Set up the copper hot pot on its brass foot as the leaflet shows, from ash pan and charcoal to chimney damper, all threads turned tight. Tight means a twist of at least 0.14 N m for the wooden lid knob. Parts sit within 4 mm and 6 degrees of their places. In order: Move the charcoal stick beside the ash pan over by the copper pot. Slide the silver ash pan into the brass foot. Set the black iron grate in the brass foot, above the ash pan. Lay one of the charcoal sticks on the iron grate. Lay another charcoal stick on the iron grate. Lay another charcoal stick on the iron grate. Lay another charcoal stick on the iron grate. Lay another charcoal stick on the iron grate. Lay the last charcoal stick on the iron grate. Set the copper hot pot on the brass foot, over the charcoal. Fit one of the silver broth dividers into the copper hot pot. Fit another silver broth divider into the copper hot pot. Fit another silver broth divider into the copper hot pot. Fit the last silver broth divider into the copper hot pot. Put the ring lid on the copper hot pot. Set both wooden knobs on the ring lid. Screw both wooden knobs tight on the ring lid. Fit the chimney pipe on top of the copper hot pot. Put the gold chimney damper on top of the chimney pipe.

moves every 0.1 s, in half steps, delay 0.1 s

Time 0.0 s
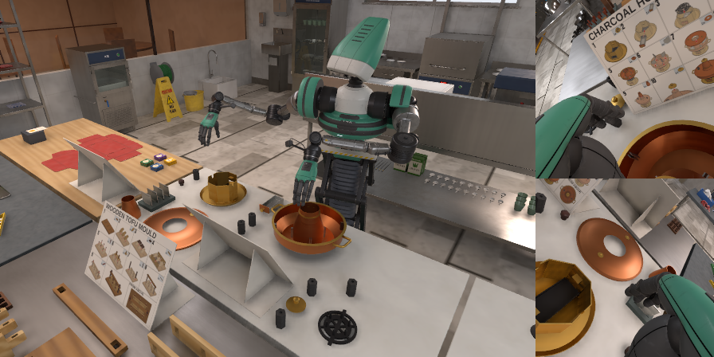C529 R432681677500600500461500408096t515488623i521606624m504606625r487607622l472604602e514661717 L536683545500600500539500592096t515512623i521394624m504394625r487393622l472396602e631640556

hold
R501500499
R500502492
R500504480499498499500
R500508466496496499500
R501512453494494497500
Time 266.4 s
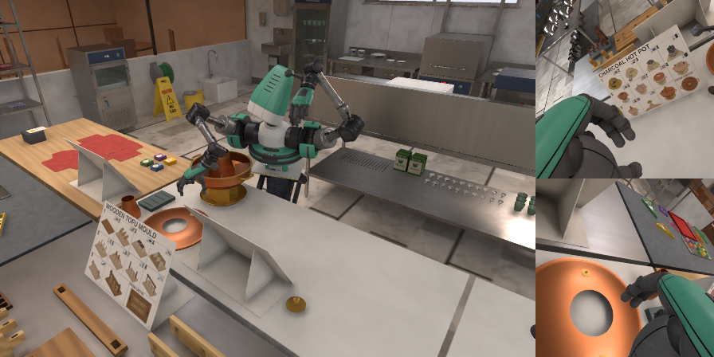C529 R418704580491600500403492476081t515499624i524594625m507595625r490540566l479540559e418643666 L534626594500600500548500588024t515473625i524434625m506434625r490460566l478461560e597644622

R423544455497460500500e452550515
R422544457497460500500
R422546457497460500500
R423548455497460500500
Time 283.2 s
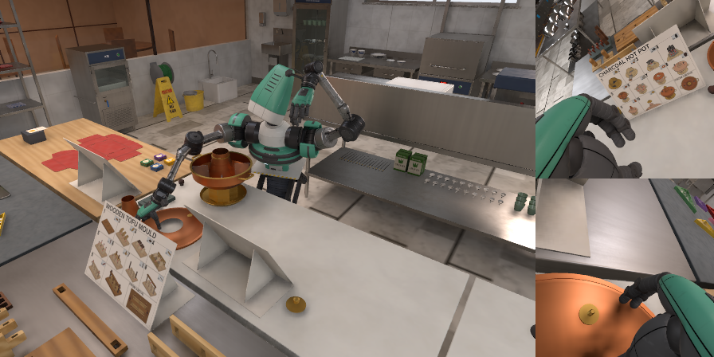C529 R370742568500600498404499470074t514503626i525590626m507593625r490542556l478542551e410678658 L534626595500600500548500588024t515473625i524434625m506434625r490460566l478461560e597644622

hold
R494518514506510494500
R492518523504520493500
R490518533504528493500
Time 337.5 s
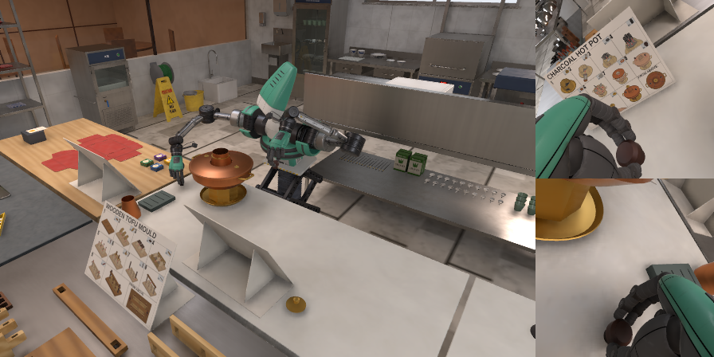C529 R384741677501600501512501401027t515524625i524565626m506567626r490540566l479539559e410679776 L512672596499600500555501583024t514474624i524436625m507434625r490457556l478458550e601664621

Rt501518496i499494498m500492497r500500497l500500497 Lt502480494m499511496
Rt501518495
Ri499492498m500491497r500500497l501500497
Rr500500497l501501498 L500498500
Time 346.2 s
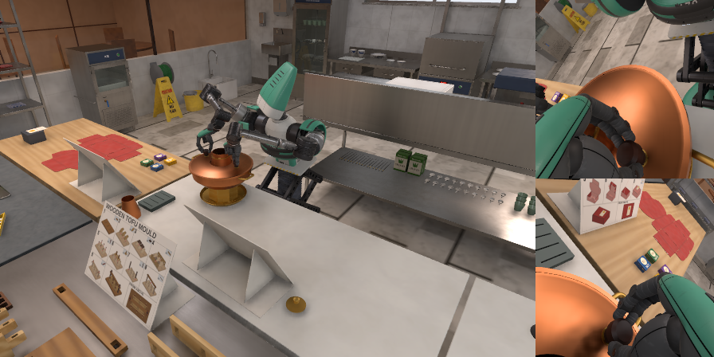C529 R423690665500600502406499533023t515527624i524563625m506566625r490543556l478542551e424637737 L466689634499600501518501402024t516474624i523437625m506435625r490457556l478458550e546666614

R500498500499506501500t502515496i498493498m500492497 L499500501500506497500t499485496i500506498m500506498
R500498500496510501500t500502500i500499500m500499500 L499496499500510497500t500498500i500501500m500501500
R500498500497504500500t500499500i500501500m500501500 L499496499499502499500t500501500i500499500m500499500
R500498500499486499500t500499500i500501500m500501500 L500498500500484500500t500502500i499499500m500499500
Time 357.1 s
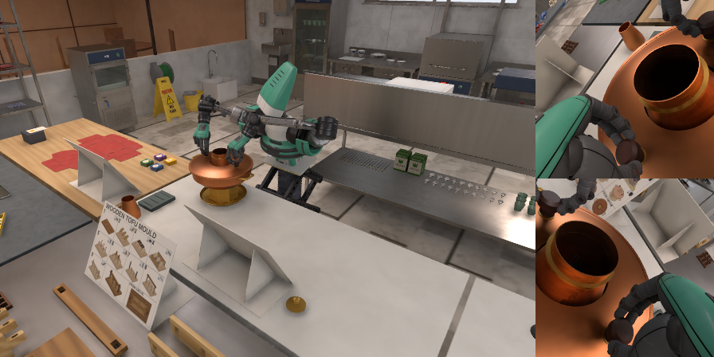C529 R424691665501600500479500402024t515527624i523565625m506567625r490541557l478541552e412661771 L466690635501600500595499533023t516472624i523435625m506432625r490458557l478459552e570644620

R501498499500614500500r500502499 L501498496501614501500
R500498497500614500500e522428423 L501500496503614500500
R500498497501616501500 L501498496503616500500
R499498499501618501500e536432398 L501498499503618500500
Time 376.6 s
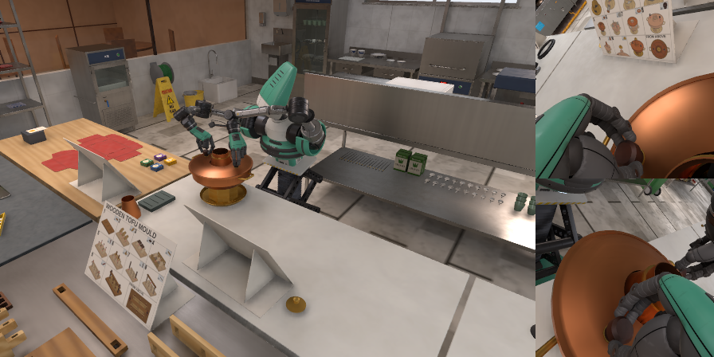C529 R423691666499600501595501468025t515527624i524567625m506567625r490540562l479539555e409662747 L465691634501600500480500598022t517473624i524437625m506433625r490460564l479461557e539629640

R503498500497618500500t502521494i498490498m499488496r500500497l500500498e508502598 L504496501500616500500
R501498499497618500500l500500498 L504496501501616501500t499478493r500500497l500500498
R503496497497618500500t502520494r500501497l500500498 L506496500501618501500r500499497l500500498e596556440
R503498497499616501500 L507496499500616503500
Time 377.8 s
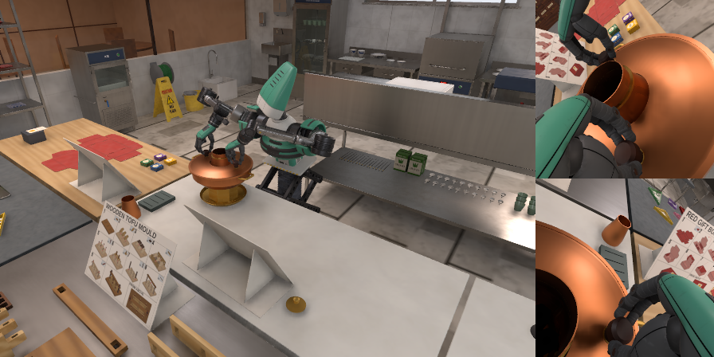C529 R424692665500600500407500463024t515527624i524566625m505566625r490542556l478542551e415647757 L466690634500600499579499438022t516472624i523437625m506433625r490458557l478459551e566662613

R499498499501618499500 L501498499501618499500
R500498500503590500500e535470425 L500498500503590500500
R501498499503544500500 L499498501504544499500
R503496500500512500500 L500496503501512499500
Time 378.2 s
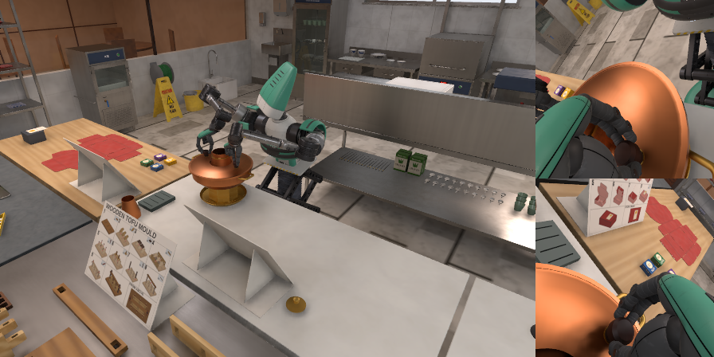C529 R423691665499600500406499533024t514527624i524565625m505567626r490542556l478542551e423637737 L467690633499600500519501402022t515472624i524438625m506433625r490458556l478458551e547666614

hold
Li498507498r500499500
Rt503520494i499493498r500501500
R500498500501504499500t501509498i499496499m500495498 L497496500501504499500t500490497i499504499m500506498
R497498500501508499500t500499500i499500500m500499500r500499500 L493496499501510499500t500501500i501500500m500501500r500501500
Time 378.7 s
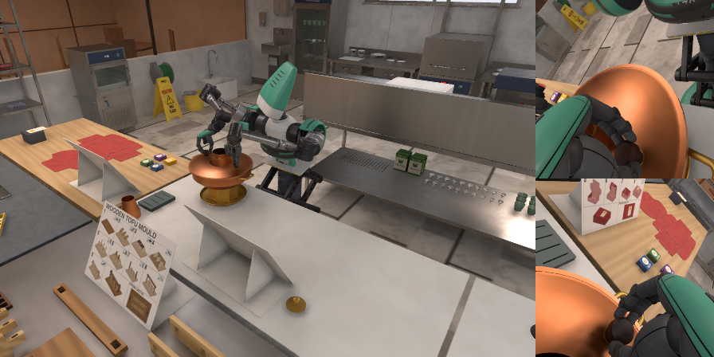C529 R423691665499600500406499533024t514527624i524565625m505567626r490542556l478542551e423637737 L467690634500600500519500402022t515472624i524438625m506433625r490457556l478458551e546666614

Ri500501500m500501500r500499500 L493496499500506500500i500499500m500499500r500501500
R499498499500496500500t500499500i500502500m500502500 L496498499499494499500t499501500i500499500m500498500
R500498500500464500500t501499500i500503500m500503500 L499500499499462499500t499501500i499499500m500497500e535490493
R500498500500424500500t501498500i500504500m500503500 L499500499500420500500t499503500i500498500m500497500
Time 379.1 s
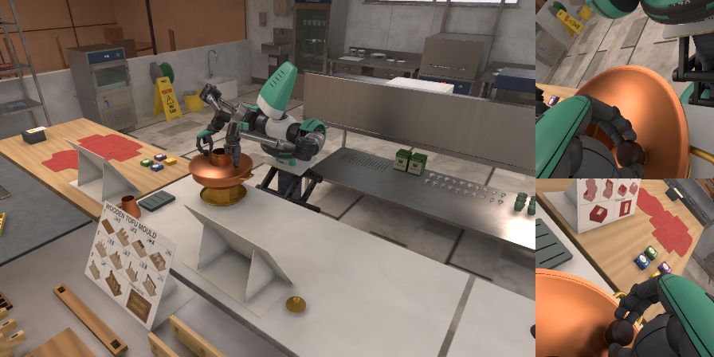C529 R423691664499600500406499533029t513524624i524567625m505569626r490542556l478542551e423638738 L466690633500600500519500402027t516475624i525435626m506431626r490458556l478458551e547666614

R501498501500398500500t501497500m500504500 L499498501500392500500t499505500i499493500m500496500r500501502l500501501
R503500503500388500500t500497500e464546597 L500498503501382501500i499493499r500501506l501502505e599478493
R501500504500386500500 L499498501501382501500t500502500i499493499l500501504
R501500504500386500500t500499500i500501500r500498502l500500503 L499498501501382501500i500498500l501501506e572452515
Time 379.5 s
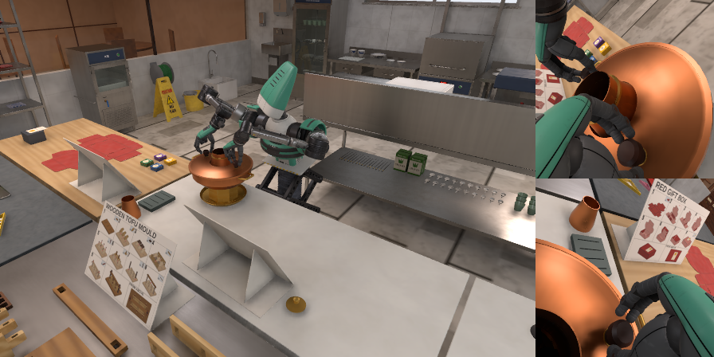C529 R423691664500600501404500473035t514522624i524570625m505572626r490542556l478542551e417643751 L466690633501600499574499432036t515479624i524429625m506428626r490459558l478459552e561663612

R500498503500388500500i500502500m501500499r500499506l500499503 L500496503501384501500r500500502
R500500503499390499500t501500500r500499505l501498506 L500496503500386503500r500500502l501501504
R500500503500392497500l500499503e489554548 L499500501499386501500i500501500r500500502l500500502e496432533
R500500503500390497500r500500502 L496500501500384500500r500500502
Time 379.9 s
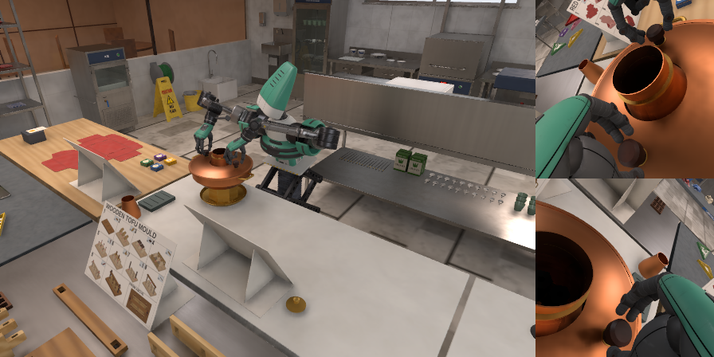C529 R424691665499600501452501412037t514521624i524572625m506573625r490540561l478541554e412656767 L466690634501600500600499507038t515480624i524427625m506427626r490459563l479461558e571653616

R499500501499388499500r500500502l500500502 L497500500500382500500r500500502l500500501e444422546
R497500503499386499500 L496500499499380501500
R499500501499386499500r500500502 L499498499497380500500e410436557
R500502500500386497500r500500502l500500502 L500500497499380499500
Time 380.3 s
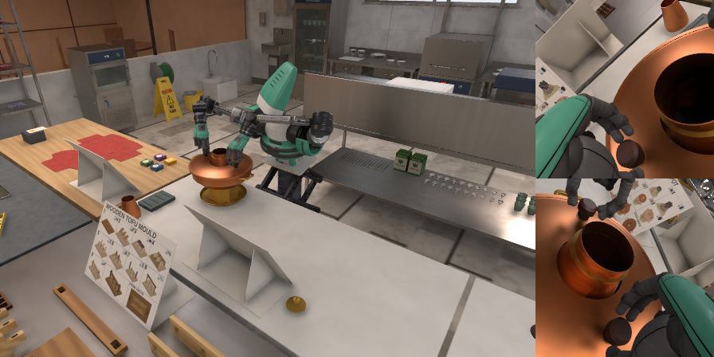C529 R424691665499600501528501404037t515521624i524572625m506573625r490540563l478540557e410662769 L465690634500600501563499578038t515480624i524427625m506427626r490459565l478461560e562638624

R500500500500386497500r500500502e492496419 L499500496499380499500e399466560
R500500500501386499500r500500502 L499502496499380499500
R500500500501388499500l501499501 L500500497499380499500e404498552
R501500499501388499500 L503502500500380497500
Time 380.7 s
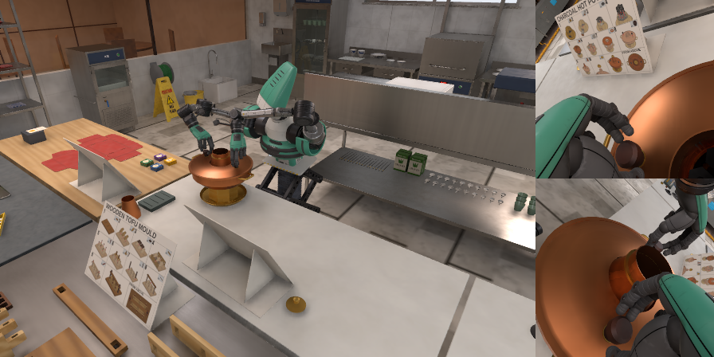C529 R423691666499600500589501453037t515521624i524572625m506573625r490540565l478540559e409662754 L465690633499600500484499599038t515480624i524427625m506427626r490459565l478461560e543631636

R501500499501410499500e512494411 L503500500499406499500
R501500499503452500500 L501500499499452499500
R501498501503486500500 L501498501500486500500
hold
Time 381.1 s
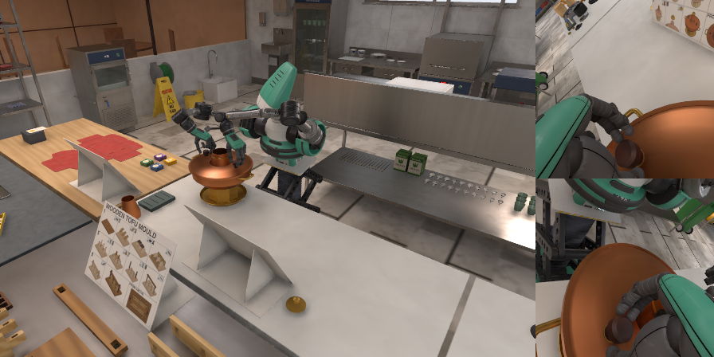C529 R423691665500600499599500512037t515521624i524572625m506573625r490540566l479539560e410662738 L465691633500600500429500571038t515480624i524427625m506427626r490459565l478461560e530634641

hold
hold
R501502499501494501500t500502500i500499500m500498500 L500502497500494500500t500497500i500503500m500504499
R503500500500490500500t500504500i500497500m500496500 L501500499500488500500t500495500i500505500m500506499
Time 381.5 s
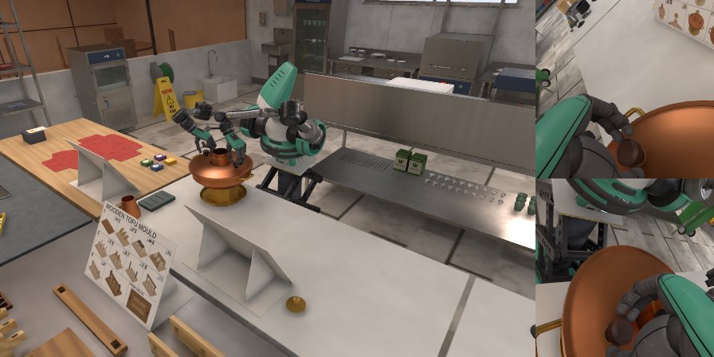C529 R423691666500600500599500512037t515521624i524572625m506573625r490540566l479539560e410662738 L465690633500600500429500570038t515480624i524427625m506427626r490459565l478461560e530634641

R503500500500492500500m500496500 Lt500495500i500505500
R501498501500496500500t500504500i500496500m500496500 Lt500495500i500505500m500505500
Ri500497500m500496500 Lt500495500i500505500m500499500
Rt500498500i500497500m500496500 Lt499500500i500505500
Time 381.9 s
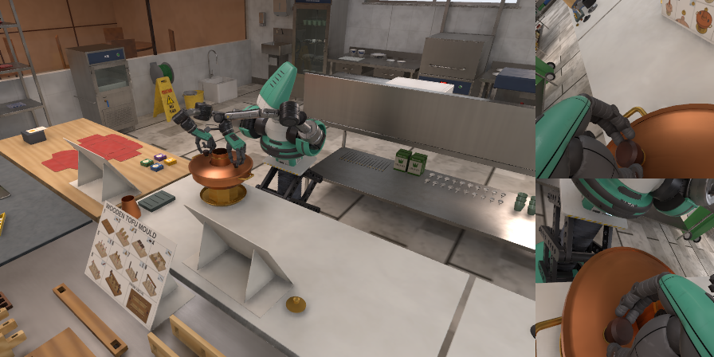C529 R423691666500600500598500517030t515524624i524569625m506569625r490540566l479539560e411662736 L465691633500600500425500566028t515475625i524432625m506432625r490459565l478461560e529634641

R500500500500506500500i500497500m501500500 L500500500500506500500t500499500i500501500m500501500
R500500500500518500500i500496500m500501500 L500500500500518500500t500490498i499504499m500506499l501500499e510490501
R499500501500552500500t500501500i500501500m500499500 L500500503500554500500t501483495i499507497m500509497r500500497l501500497
R500498503500586500500t501509498i499497499m500495498r500500499l500500499e489500582 L501498504500590500500t501484496i499506498m500507498
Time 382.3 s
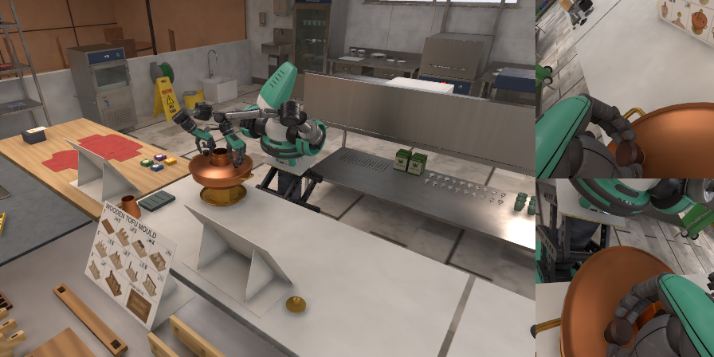C529 R423691666500600500600500509030t515523624i524567625m506568625r490540566l479539560e410662740 L465691633500600500431500573025t515474625i524435625m506432625r490459565l479461559e532633641

R501498501500604500500t502518496i499493498m500490497r500500497l500500497 L501496504500610500500t501484495i499506498m500508497r500500497
R503498500499608501500t502522494i498490497m499487495l501500497 L501496504500614500500t500482495i498507498m500509497r500500497l501500497e589496458
R501498499497608500500r500500497 L503496503500616500500t500480494i498508498m500510497
R503498500497608500500i498490497m499487495r500500497l501501497e509500585 L504496504500616500500t500478493i498510497m500511496r500500497
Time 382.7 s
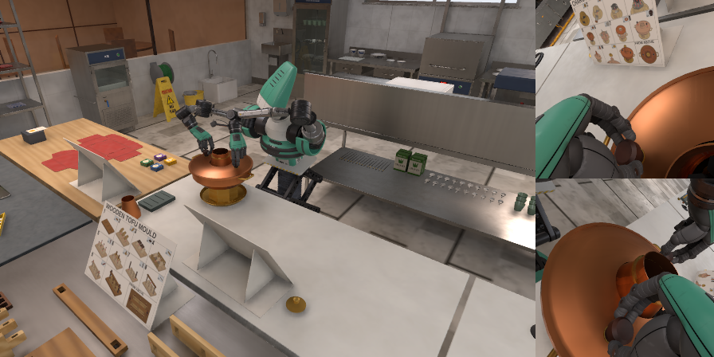C529 R424692666499600501580501441024t515527623i524566625m506567625r490540563l479539557e409663759 L465691634500600500501500600023t517472624i524436625m506433625r490459561l479461556e548632632

R501498499497608500500 L506496503500614500500r500499497l500500498
R501498499497608500500r500500497 L506496503500614500500t499479493l500500498e593550448
R501498499497608500500m500488496r500500497l500500498 L506496500501616501500r500499497l500500498
R501498499500606500500e511474514 L506496500501616501500
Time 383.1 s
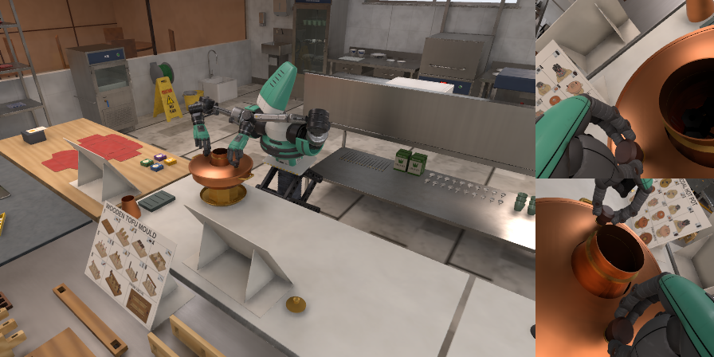C529 R424692665500600501526501403024t515528624i523566625m506567625r490540561l479540555e411662769 L465691634501600500566499575023t517471624i524435625m506432625r490459559l479461553e562639624

R501498499500606500500r500501497l500500498 L504496499501614501500
R501498499500608500500 L504496499501614501500t498479493i499510497r499499499l500499499e522566469
R501498499499608501500 L503496497501614501500
R500498500499608501500t501520494r499501499l500501499 L503496497501614501500
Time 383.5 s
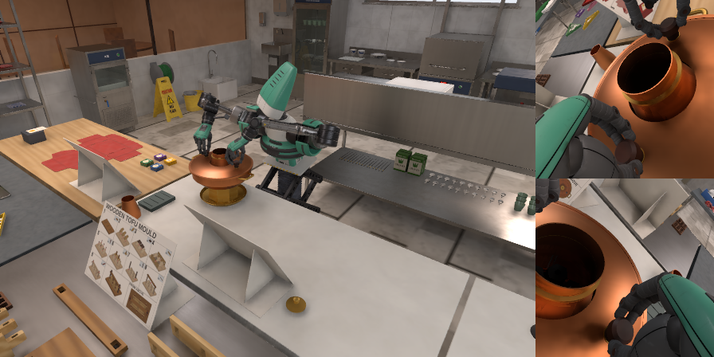C529 R424692665500600501453501412024t515527624i523566625m506567625r491541557l479540552e413656768 L466691635502600500600498503023t517471624i524435625m506432625r490458557l479460552e571653616

R499498499500608500500e526432419 L501498499503614500500
R499498499500602500500 L503498500503608500500m500512495r500499499l500499499
R500498500499566501500t502518495i499492498m500489496r500501499l500501499 L501498501504572501500e450520496
R500498500500528500500t506521494m500488495 L500496500t495481493i499505498m500513495
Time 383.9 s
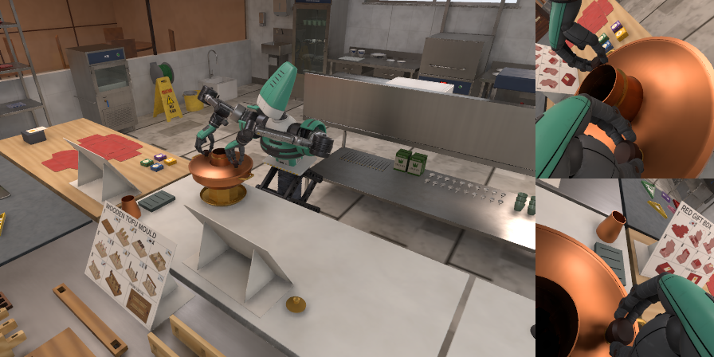C529 R424692665500600500406500467024t512527624i523564625m506567626r490542557l479541552e417643753 L467690634501600499573499431020t518470624i524438624m506432625r490458556l478459551e562663612

R499498501r500502499
Rt509521494m499487495
R500498500501502501500 L500496500500502500500
R500498500501512501500 L500496500500512500500
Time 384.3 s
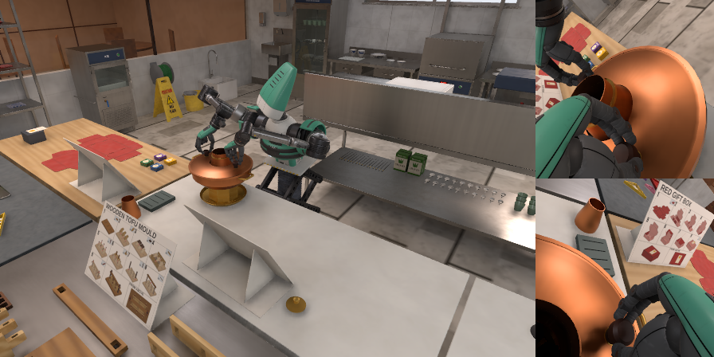C529 R424691665500600500402500479024t510527624i524564625m507567626r490543556l478542551e418642750 L467690634500600501563500423018t518469624i523440623m506432625r490457556l478459551e560664612

R500498500500522500500t510521493 L499498501499522499500t494482494i499503500
L499498501499518499500
R499498499500508500500
Re504492499 Lt494483493i499503498
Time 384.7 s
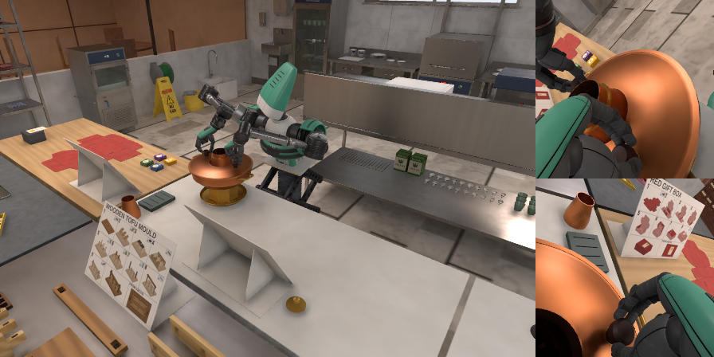C529 R424691665500600500401500488024t511527623i524564625m506567626r490543556l478542551e419641748 L467690634500600500555500416016t517468624i523442624m506433625r490457556l478459551e557664612

hold
Lt494483494i500502499
R499500501500502500500 L496498499500498500500
R497498500500518500500t502520494 L496498499500488500500
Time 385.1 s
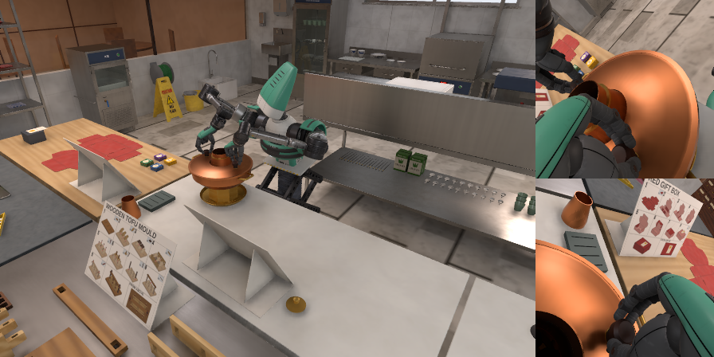C529 R424691665500600500401500489022t517528623i523563624m506567626r490543556l478542551e420640748 L467690634500600500555500416014t516468623i522444622m506433625r490457556l478459551e557664612

R499498499500534500500 L496498499500476500500
R499500499500530500500 L496498499500480500500
L496498499500490500500t496482494i500503500m499514495
hold
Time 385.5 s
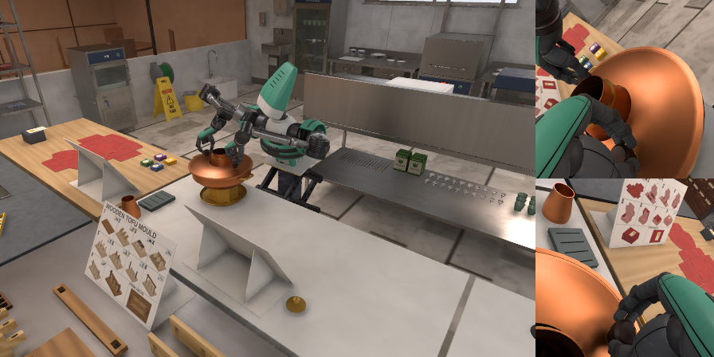C529 R424691665499600500400499506022t514528623i523562624m506567626r490543556l478542551e421639743 L467690634501600500564500423014t514468623i523445622m507433625r490457556l478459551e559664612

hold
R499500501500512500500
R499500501500522500500
R497500500500518500500
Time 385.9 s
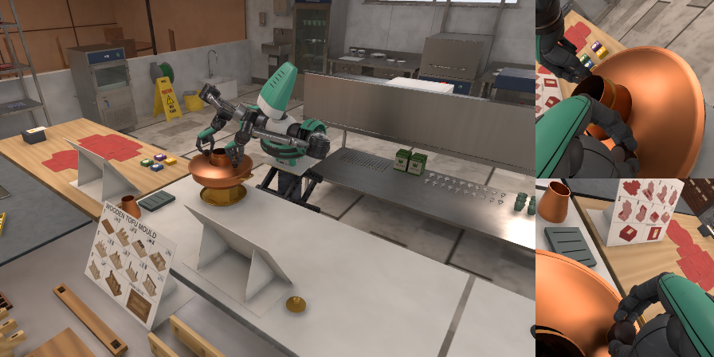C529 R424691665500600500401500511022t514528624i523562624m506567626r490543556l478542551e421638742 L467690634501600500564500423013t514468624i523448622m506433625r490457556l478459551e559664612

Rt502521494i499495499m500484494 L497498500t499481494i500501500m500517494
Rt498512497i500499501m500487496
Rt498514496i500499500m500486495
Rt498512496m500489496 Lt499485495m499512495
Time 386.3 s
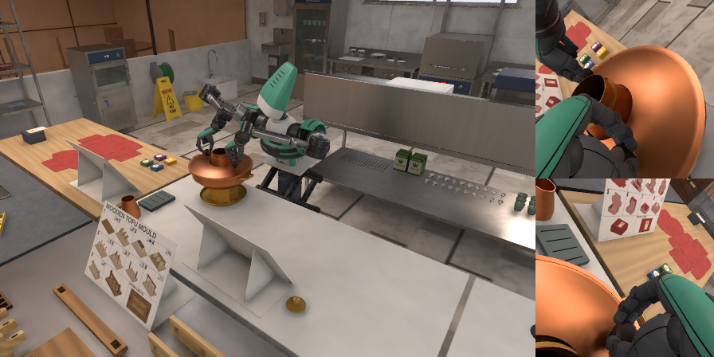C529 R424691665499600500401499517018t519530624i523560624m506567626r490543556l478542551e422638741 L467690634501600500564500423012t514467624i523448622m507434626r490457556l478459551e559664612

Rt500505499m500496499 Lt500495499m499504499
Rt500500499i500501500m500501500 Lt500501500i500499500m499499500
Rt500499500i500502500m500502500 Li500498500m499498500
Rt500499500i500503500m500502500 Lt499502499i500497500m500498499
Rt500499500i500503500m500503499 Lt499502499i500496500m500498499
Rt499495500i500507500m500505499r500499501l500499501 Lt499506500i501491502m500495500r500501501l500501501
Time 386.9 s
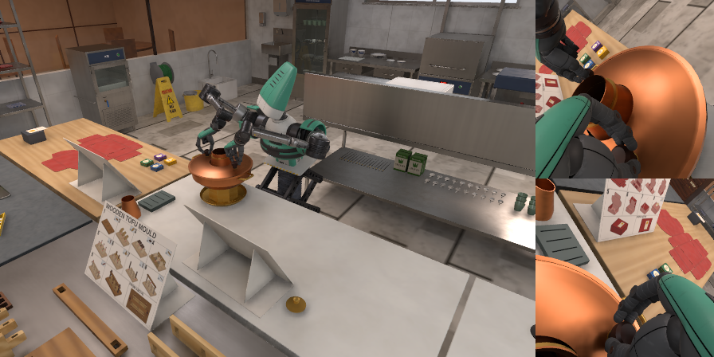C529 R424691665500600500401500517023t519527624i523562624m506569626r490543556l478542551e422638741 L467690634501600500564500423017t515470624i522446622m507431625r490457556l478459551e559664612

Rt497491500i500510501m500506499r500499502 Lt500512500i501484502m500491500r500501502l501502503
Rt496492500i500509501m500504500r500498506l501498505 Lt500511500i501484502m499494500r500502506l500501504
Ri501506501r500499504l501499504 Lt501506500i500488501m499498500r500501504l501501503
Rt498499500r500498507l501498504 Li500494501l501501506
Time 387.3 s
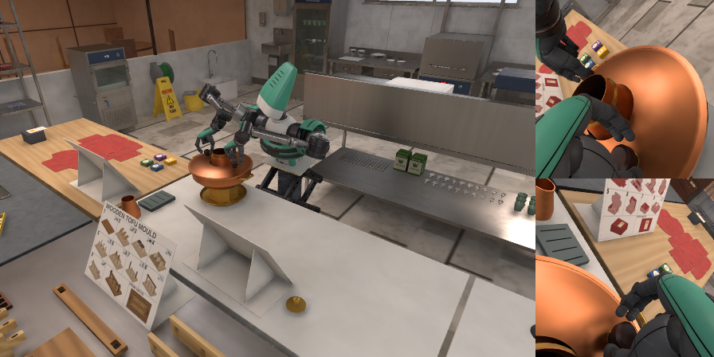C529 R424692665500600500401500517037t517520624i523571625m506574625r490542558l478540552e422638741 L467690634501600500564500423037t514480624i523432624m507424625r490459558l478460553e559664612

Rr500499505l500499505 Lm500502500r500502503
Ri500501500 Lm500501500r500502503
Rr500500502 Lr500501503
Lr500500502
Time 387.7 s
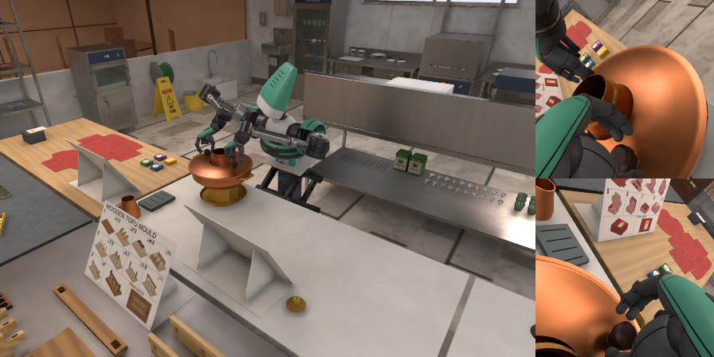C529 R424691665500600500401500517040t515519624i524573625m506575625r490540565l478539559e422638741 L467690634501600500564500423041t515481624i523426625m506425625r490461563l479461559e559664612

hold
Lr500499502
hold
hold
R501498501
L501498501
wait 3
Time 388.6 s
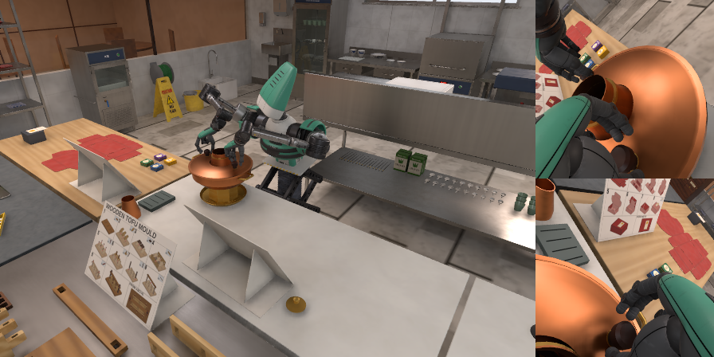C529 R424691665500600500401500517040t515519624i524574625m506575625r490540566l478539559e422638741 L467690634501600500564500423041t515481624i523426625m506425625r490460566l479461559e559664612

R501498504500502500500 L493500496
R501498507499502499500 L489500492499500501500
R503498508 L486500492
R501498507 L489500492
hold
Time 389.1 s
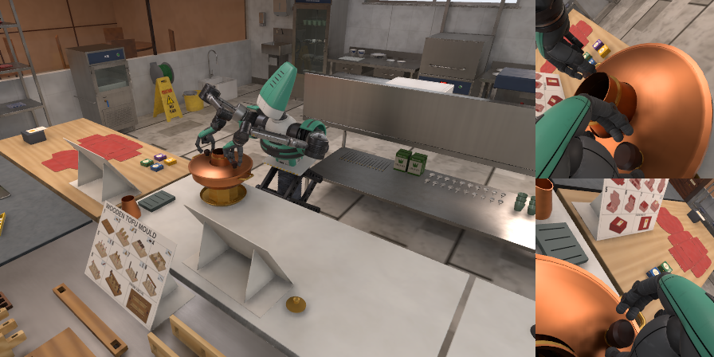C529 R424691666500600500402500517040t515519624i524574625m506575625r490540566l478539559e421638742 L465690633500600500564500423041t515481624i523426625m506425625r490460566l479461559e558664612

hold
hold
Rt500504501i500496500m500495500 L500498500501494501500t500495500i500505500m500505500
L499498501501488501500
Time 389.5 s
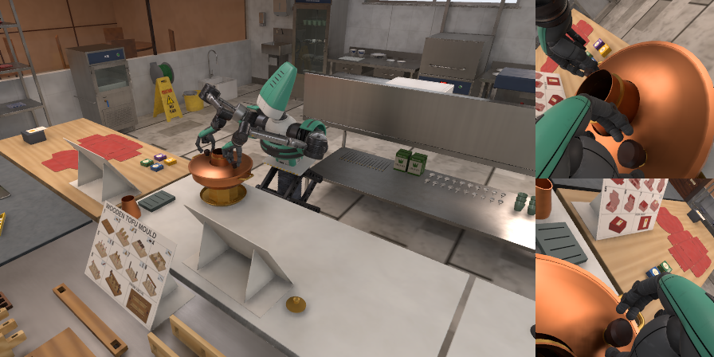C529 R424691666500600500402500517040t515519624i524574625m506575625r490540566l478539559e421638742 L464690632500600500564500423041t515481624i523426625m506425625r490460566l479461559e557664613

Rt500504500i500496500m500495500 Li500505500m500505500
Rt500505500i500496500m500495500 Lt500496500i500505500m500505500
Rt500505500i500496500m500495500 Lt500502500i500505500m500505500
Ri500496500m500495500 Lt500502500i500505500m500505500
